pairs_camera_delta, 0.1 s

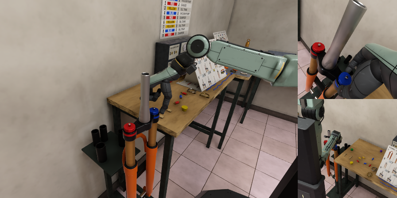R 20 35 601, -6 93 36, -96 -15 22, 24, tips 20 26 149, 20 86 151, 8 53 88, -14 48 79. Base. Camera 622, 3 -88 -48

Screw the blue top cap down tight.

position x=+0 y=+0 z=+0 rotation rx=+0.0 ry=-11.1 rz=-5.8 grip=-1 thumb thumb_x=+0 thumb_y=+0 thumb_z=+0 index index_x=+0 index_y=+0 index_z=+0 middle middle_x=+0 middle_y=+0 middle_z=+1 ring ring_x=+0 ring_y=+0 ring_z=+0
